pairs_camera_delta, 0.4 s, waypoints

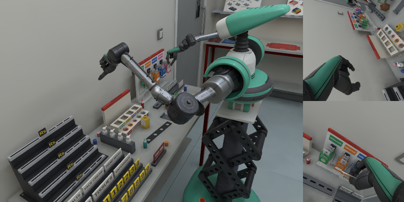R 134 -268 1612, -15 86 49, -85 -37 39, 0, tips 15 38 124, 24 52 126, 7 53 125, -10 43 56, -22 41 51. L -228 -120 1056, -66 59 46, -15 50 -85, 24, tips 15 -20 124, 15 -74 126, 6 -43 74, -10 -40 66, -21 -39 59. Base. Camera 1675, -3 -86 -51

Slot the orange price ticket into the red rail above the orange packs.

R: position x=-55 y=-34 z=-42 rotation rx=+4.1 ry=-1.1 rz=+1.6 thumb thumb_x=+2 thumb_y=+11 thumb_z=-4 index index_x=-1 index_y=-6 index_z=-2 middle middle_x=-1 middle_y=-6 middle_z=-3 ring ring_x=+0 ring_y=+0 ring_z=+0 little little_x=+1 little_y=-1 little_z=+1 | L: position x=+0 y=+0 z=+0 grip=+1 thumb thumb_x=+0 thumb_y=+0 thumb_z=+0 index index_x=+0 index_y=+0 index_z=-1 middle middle_x=+0 middle_y=-1 middle_z=+0 ring ring_x=+0 ring_y=+0 ring_z=-1 little little_x=+0 little_y=+0 little_z=+0 | base forward=+0 left=+0 turn_left=+0.0
